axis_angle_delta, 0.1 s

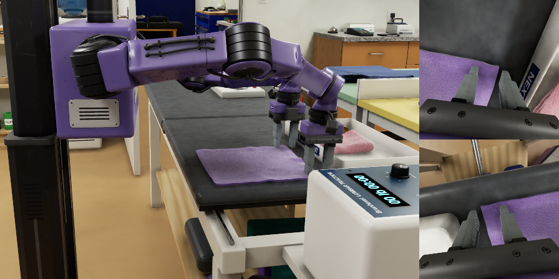R 579 -99 21, -3 -1 -100, -99 -10 3, 37. L 554 136 21, -4 -1 -100, 99 10 -4, 37. Base. Camera 180 -1250 439, 10 95 -28, 99 -11 1

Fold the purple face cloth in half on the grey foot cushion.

right position: -0.4 0.2 -0.9; rotation: 0.81 0.37 0.46 0.2
left position: -0.4 -0.1 -1.0; rotation: 0.80 0.60 0.08 0.3
base: 0.0 0.0 0.0
